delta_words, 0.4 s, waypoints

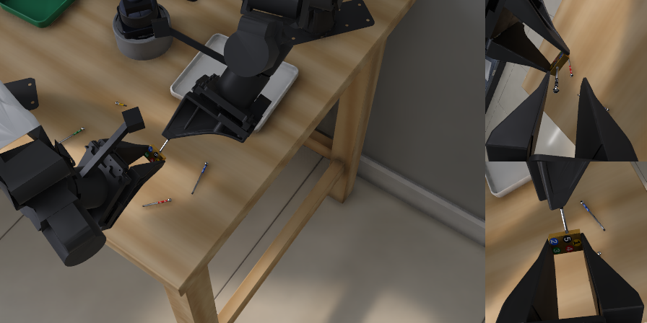R -156 791 500, 50 70 51, 67 7 -74, 30. L -123 767 534, -57 68 -45, 17 64 75, 32. Camera 1676, -3 85 53, 100 3 0

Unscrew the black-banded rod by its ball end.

R down 1 tipaway 0 close 10 L right 7 up 2 near 3 tipnear 26 cw 31 tipright 21
